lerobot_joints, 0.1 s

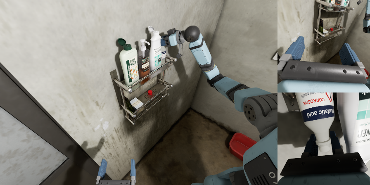R joints -12 64 63 119 50 -81 21, 401 -729 1561, 82 -45 -34, 48 88 0, 34. L joints 79 21 -87 91 -7 20 -93, 601 -122 1380, 1 -100 0, -100 -1 0, 94. Torso joints 546. Camera 486 16 1867, 8 -72 -69, -100 -3 -8
{"right_j1.pos": -11.7, "right_j2.pos": 64.1, "right_j3.pos": 63.1, "right_j4.pos": 119.2, "right_j5.pos": 50.4, "right_j6.pos": -81.5, "right_j7.pos": 21.3, "right_grip.pos": 36, "left_j1.pos": 79.2, "left_j2.pos": 21.5, "left_j3.pos": -87.1, "left_j4.pos": 91.4, "left_j5.pos": -7.1, "left_j6.pos": 19.5, "left_j7.pos": -93.0, "left_grip.pos": 100, "t1.pos": 546.1}

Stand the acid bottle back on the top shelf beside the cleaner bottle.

{"right_j1.pos": -11.8, "right_j2.pos": 63.5, "right_j3.pos": 62.9, "right_j4.pos": 119.5, "right_j5.pos": 50.2, "right_j6.pos": -81.2, "right_j7.pos": 21.1, "right_grip.pos": 0, "left_j1.pos": 79.2, "left_j2.pos": 21.5, "left_j3.pos": -87.1, "left_j4.pos": 91.5, "left_j5.pos": -7.1, "left_j6.pos": 19.5, "left_j7.pos": -93.1, "left_grip.pos": 100, "t1.pos": 546.3}
